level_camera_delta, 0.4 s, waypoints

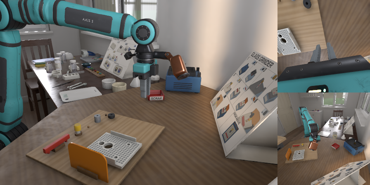R 24 280 716, 0 100 0, 45 0 89, 22. Base. Camera 414, 0 36 93, 100 0 0

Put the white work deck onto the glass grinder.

R423549367500503500500 B500500500
